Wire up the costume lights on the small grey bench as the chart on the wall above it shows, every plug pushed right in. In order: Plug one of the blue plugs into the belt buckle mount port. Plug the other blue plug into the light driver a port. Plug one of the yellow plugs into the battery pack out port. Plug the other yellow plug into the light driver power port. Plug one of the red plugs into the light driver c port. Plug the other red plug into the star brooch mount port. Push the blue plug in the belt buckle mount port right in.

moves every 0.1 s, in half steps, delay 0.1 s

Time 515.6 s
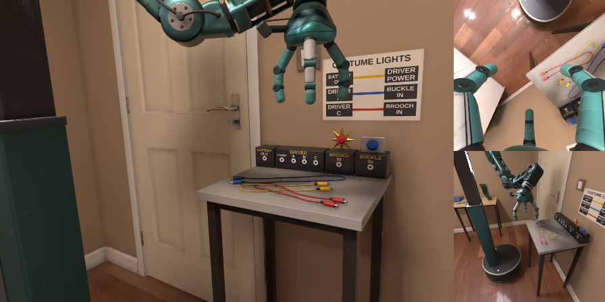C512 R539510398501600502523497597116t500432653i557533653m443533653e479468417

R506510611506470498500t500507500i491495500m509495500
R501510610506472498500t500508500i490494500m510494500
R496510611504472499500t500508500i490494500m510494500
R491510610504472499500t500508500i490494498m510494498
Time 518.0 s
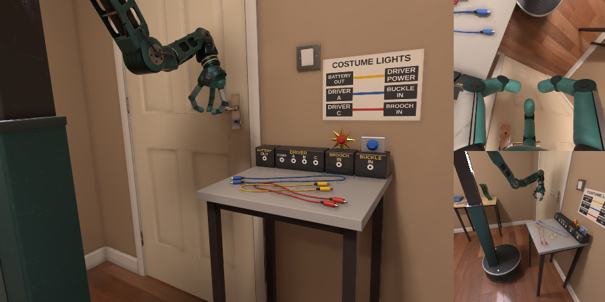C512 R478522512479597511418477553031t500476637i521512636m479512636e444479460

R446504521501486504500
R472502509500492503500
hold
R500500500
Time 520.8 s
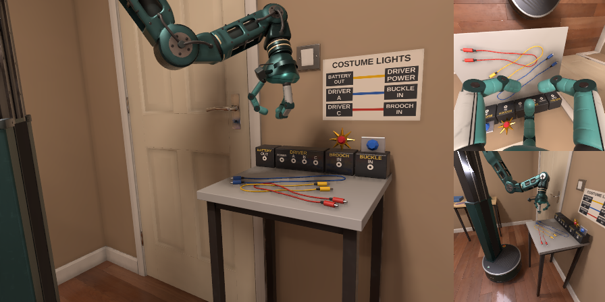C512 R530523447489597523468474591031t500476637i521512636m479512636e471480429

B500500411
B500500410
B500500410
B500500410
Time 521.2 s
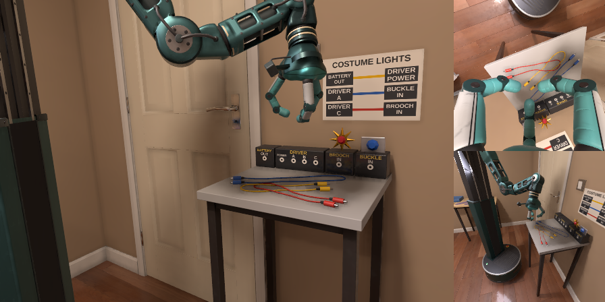C512 R537523415495597526492474596031t500476637i521512636m479512636e475480413

B500500410
B500500410
B500500410
B500500411
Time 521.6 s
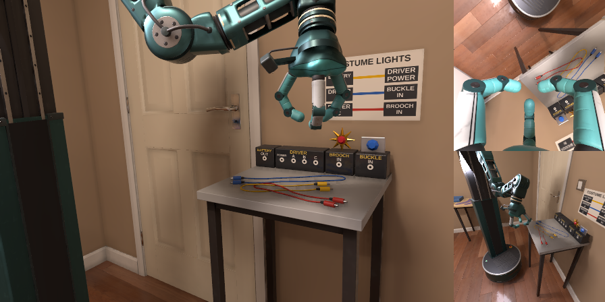C512 R536523382502597526518474595031t500476637i521512636m479512636e475480396

B500500412
B500500414
B500500417
B500500419
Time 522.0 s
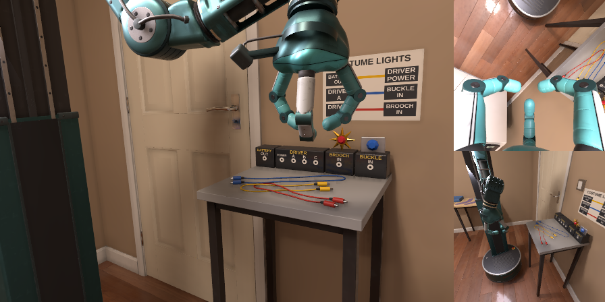C512 R527523352508597525541474588031t500476637i521512636m479512636e471480380

B500500421
B500500423
B500500427
B500500431
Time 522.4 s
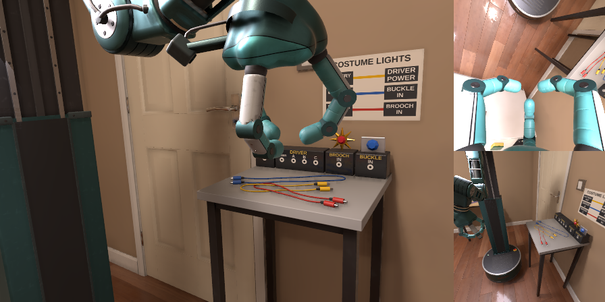C512 R512523327514597522560474576031t500476637i521512636m479512636e464480367

B500500434
B500500438
B500500442
B500500447
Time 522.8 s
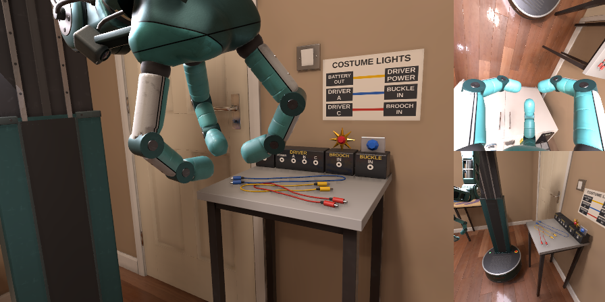C512 R496523309518597519573474564031t500476637i521512636m479512636e456480357

B500500451
R501500502 B500500456
B500500460
B500500465
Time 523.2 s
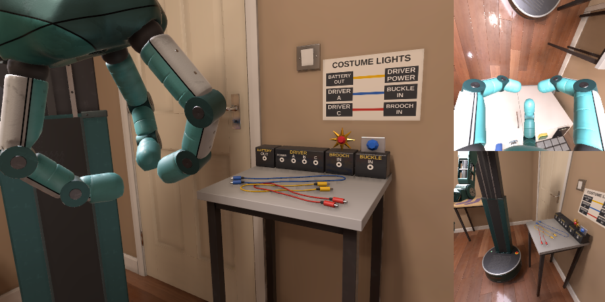C512 R482523299520597516581474553031t500476637i521512636m479512636e449480351

B500500471
B500500476
B500500482
B500500487
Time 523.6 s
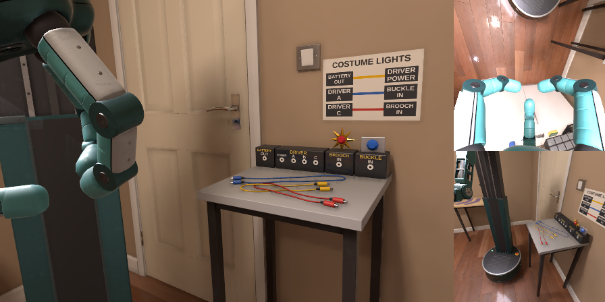C512 R473523293521597515585474546031t500476637i521512636m479512636e444480348

R501500502500498500500 B500500492
hold
B502500504
B504500511
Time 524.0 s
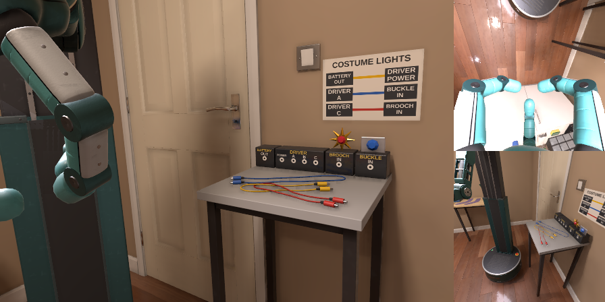C512 R471523292522597515585474545031t500476637i521512636m479512636e443480347

R502500499 B507500519
B509500526
R504500499 B512500532
B515500538
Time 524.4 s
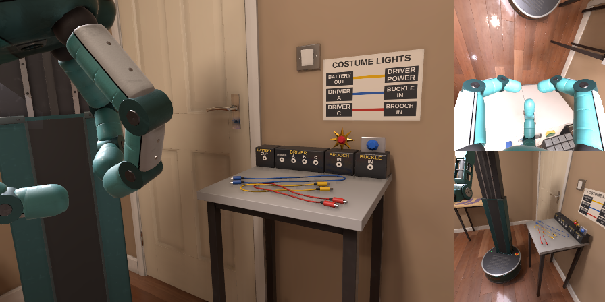C512 R479522293521597516583474550031t500476637i521512636m479512636e447480347

B517501545
B519501551
B521501555
B523501560
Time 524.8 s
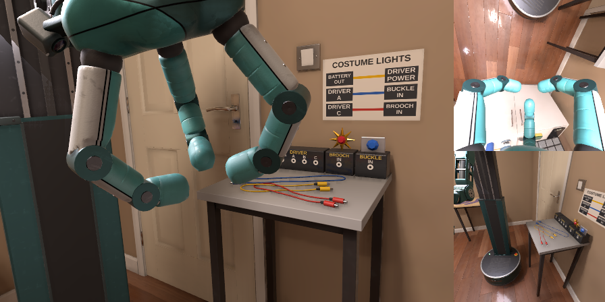C512 R497522297519597518575474561031t500476637i521512636m479512636e457480346

B525502566
R501500502 B527502571
B529502574
B530502577
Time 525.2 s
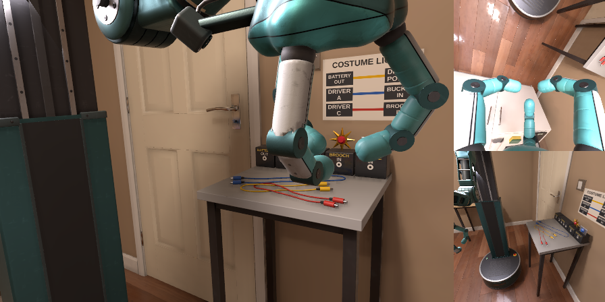C512 R523522307515597522562474574031t500476637i521512636m479512636e473480347

B531502580
R501500502 B532503583
B532503585
B533503587
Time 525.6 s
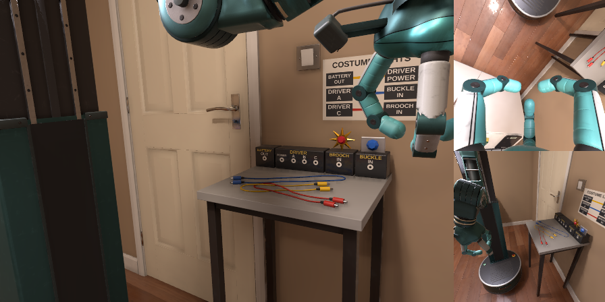C512 R550522326509597525543474587031t500476637i521512636m479512636e492480353

R501500502 B534503586
B534503587
B534503587
B533503587
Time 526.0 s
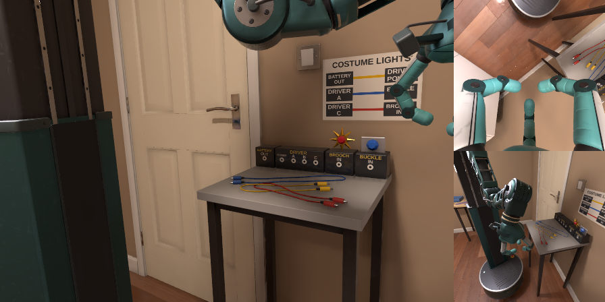C512 R574522352502597526519474595031t500476637i521512636m479512636e511479364

B533503585
B532503583
B531503580
B530503578
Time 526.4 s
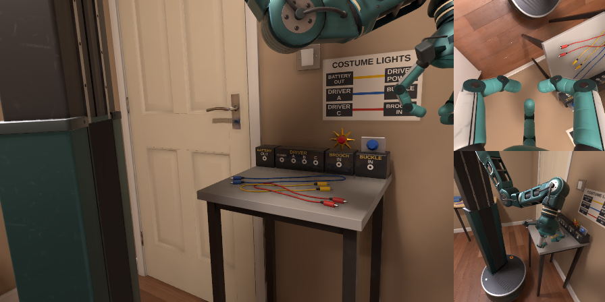C512 R590522383496597526495474596031t500476637i521512636m479512636e526479379

B529503574
B528502570
B526502566
R499500498 B524502562
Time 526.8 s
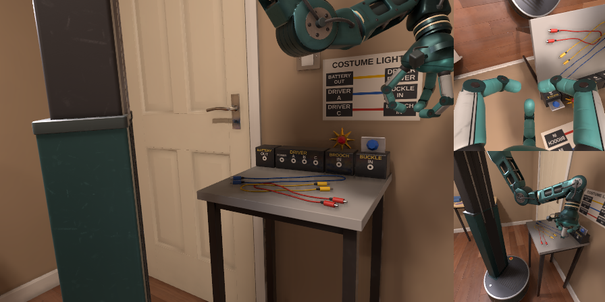C512 R597522413490597524475474593031t500476637i521512636m479512636e536479395

B521502557
B519502551
B517502546
B516501540
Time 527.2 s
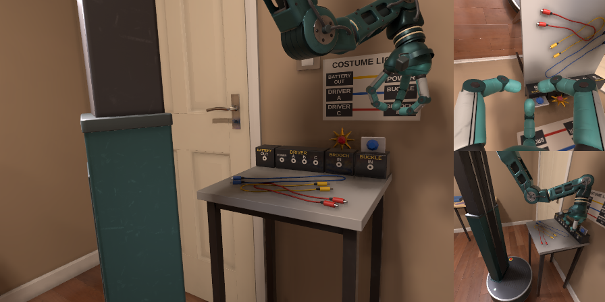C512 R598523435487597522460474588031t500476637i521512636m479512636e541480408

B513501533
B510501527
R500500497 B507501522
B505501515
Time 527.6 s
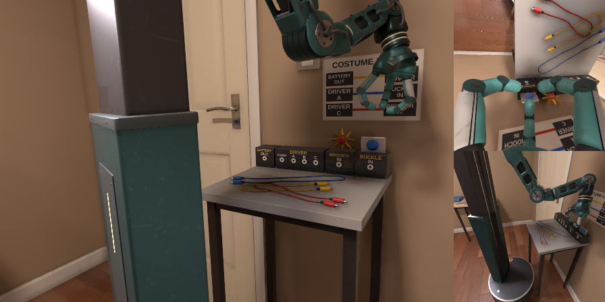C512 R597523448485597521452474584031t500476637i521512636m479512636e543480417

B503501509
hold
hold
B500500500
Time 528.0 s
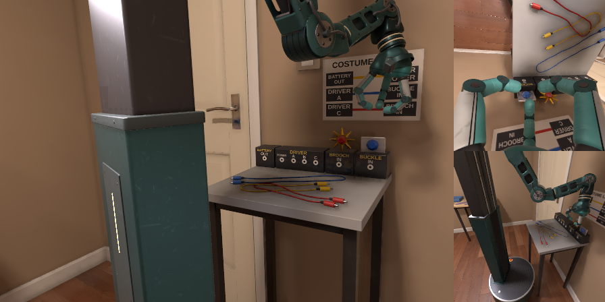C512 R597523450484597521450474583031t500476637i521512636m479512636e543480419

R500504500
R500516500e500516500
R500532500e500534500
R500546500e500546500
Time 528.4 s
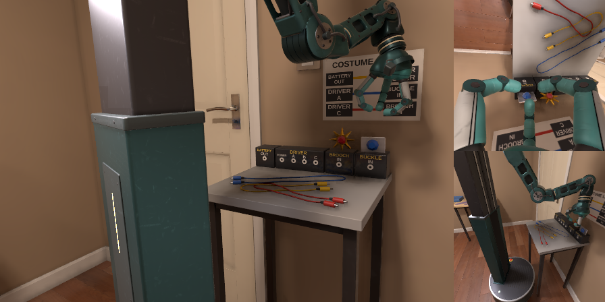C512 R597525450484597521450474583031t500476637i521512636m479512636e543480419

R500554500e499546498
R500552500e499544498
R500546500e500542500
R500542500e500542500
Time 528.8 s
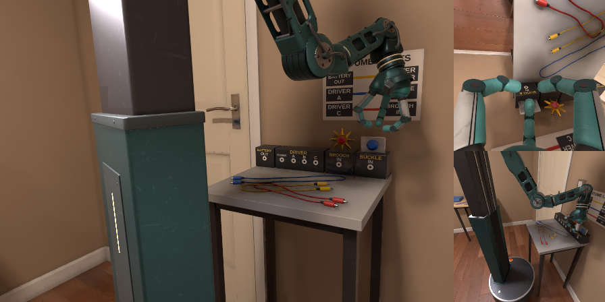C512 R597536450484597521450474583031t500476637i521512636m479512636e543490419

R500540500e500542500
R500540500e500542500
R500540500e500542500
R500540500e500542500
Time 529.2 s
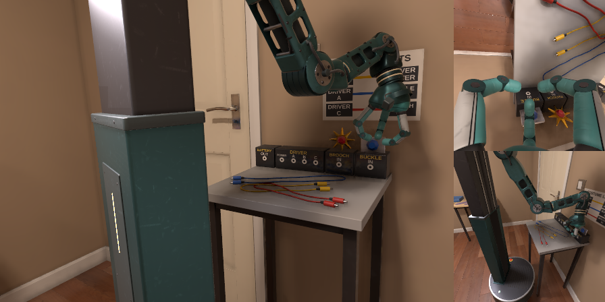C512 R597544450484597521450474583031t500476637i521512636m479512636e543499419

R500538500e501542502
R500528500e502540503
R500512500
hold
